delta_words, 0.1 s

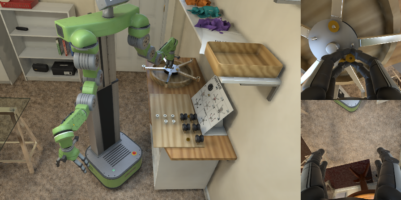R -333 1002 612, 0 100 0, 98 0 -20, 126, tips 18 -74 147, 18 74 147, -18 74 147, -18 -74 147. L 257 1080 1757, 0 100 0, -41 0 -91, 0, tips 18 5 147, 18 -7 147, -18 -7 146, -18 6 146. Base. Camera 1978, 5 65 76, 100 -7 0

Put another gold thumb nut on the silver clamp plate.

R right 0 L right 11 down 2 near 8 ccw 9t500494497i500508497m500506498r500495498
